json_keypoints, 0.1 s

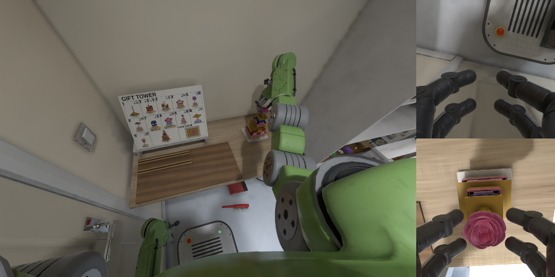R 621 -482 1082, 0 0 -100, -4 -100 0, 45, tips 19 -31 146, 18 30 147, -18 30 146, -18 -31 146. L 196 190 691, 0 0 -100, -98 -20 0, 21, tips 18 18 146, 18 -18 147, -18 -18 147, -18 18 147. Base. Head -14 53. Camera 104 -19 1622, 58 -14 -80, -24 -97 0
{"right": {"points": [620.8, -482.1, 1202.1, 621.9, -449.7, 1082.1, 619.1, -514.5, 1082.1], "thumb": [18.6, -30.7, 146.3], "index": [18.4, 30.2, 146.6], "middle": [-18.4, 30.2, 146.4], "ring": [-18.4, -30.7, 146.0]}, "left": {"points": [195.5, 189.8, 810.6, 175.8, 186.3, 690.6, 215.5, 194.2, 690.6], "thumb": [18.4, 18.4, 146.4], "index": [18.4, -18.1, 146.8], "middle": [-18.4, -18.1, 146.8], "ring": [-18.4, 18.0, 146.6]}, "base": [0.0, 0.0, 0.000], "head": [-0.242, 0.930]}

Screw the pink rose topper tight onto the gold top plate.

{"right": {"points": [620.6, -480.8, 1202.9, 621.8, -448.1, 1082.9, 618.9, -513.5, 1082.9], "thumb": [18.6, -31.2, 146.8], "index": [18.4, 30.0, 146.4], "middle": [-18.4, 30.3, 146.3]}, "left": {"points": [195.5, 189.9, 810.6, 175.7, 186.2, 690.6, 215.7, 194.2, 690.6], "thumb": [18.4, 18.3, 146.4], "index": [18.4, -17.7, 146.9], "middle": [-18.4, -17.7, 146.9], "ring": [-18.4, 17.7, 146.9]}, "base": [0.2, 0.0, 0.000]}
